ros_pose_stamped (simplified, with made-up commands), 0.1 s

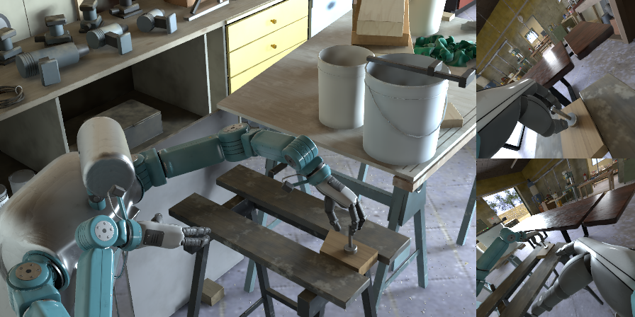R 470 -46 1009, -4 90 -43, 99 -3 -15, 96, tips 15 -12 123, 21 106 124, 4 106 125. L 786 219 881, 16 -3 -99, -97 17 -16, 24, tips 15 -28 125, 21 -67 126, 4 -67 125. Camera 1028 -1085 1899, -32 79 -52, 94 35 -4
right_pose: {position: {x: 0.4705, y: -0.0458, z: 1.0088}, orientation: {x: -0.633, y: -0.562, z: -0.335, w: 0.415}}
right_gripper: {position: 0.0960}
right_thumb: {thumb_x: 0.0150, thumb_y: -0.0120, thumb_z: 0.1231}
right_index: {index_x: 0.0212, index_y: 0.1056, index_z: 0.1243}
right_middle: {middle_x: 0.0040, middle_y: 0.1063, middle_z: 0.1253}
left_pose: {position: {x: 0.7858, y: 0.2194, z: 0.8806}, orientation: {x: -0.643, y: 0.762, z: -0.063, w: 0.051}}
left_gripper: {position: 0.0242}
left_thumb: {thumb_x: 0.0151, thumb_y: -0.0277, thumb_z: 0.1247}
left_index: {index_x: 0.0212, index_y: -0.0670, index_z: 0.1259}
left_middle: {middle_x: 0.0036, middle_y: -0.0667, middle_z: 0.1254}

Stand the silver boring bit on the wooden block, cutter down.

left_pose: {position: {x: 0.7858, y: 0.2195, z: 0.8806}, orientation: {x: -0.643, y: 0.762, z: -0.063, w: 0.051}}
left_gripper: {position: 0.0294}
left_thumb: {thumb_x: 0.0152, thumb_y: -0.0255, thumb_z: 0.1246}
left_index: {index_x: 0.0212, index_y: -0.0710, index_z: 0.1249}
left_middle: {middle_x: 0.0046, middle_y: -0.0687, middle_z: 0.1254}
